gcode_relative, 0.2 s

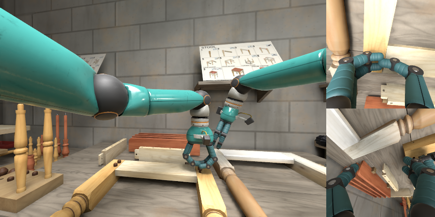R 730 -105 826, 23 28 -93, -93 36 -12, 98, tips 0 -58 145, 12 56 147, -12 57 147. L 616 -18 749, 0 0 -100, -13 99 0, 0, tips 0 4 126, 12 -3 129, -12 -3 129. Base. Head 12 0. Camera 180 19 959, 98 21 -1, 21 -98 0

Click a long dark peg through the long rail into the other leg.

T1 G91 G1 X0.0 Y0.0 Z0.0 A0.0 B0.0 C0.0 S98.6
T2 G91 G1 X-0.7 Y0.4 Z-3.5
T2 M100 (thumb) 0.0 -10.7 -8.1
T2 M100 (index) 0.0 8.7 -6.8
T2 M100 (middle) 0.0 9.0 -6.7
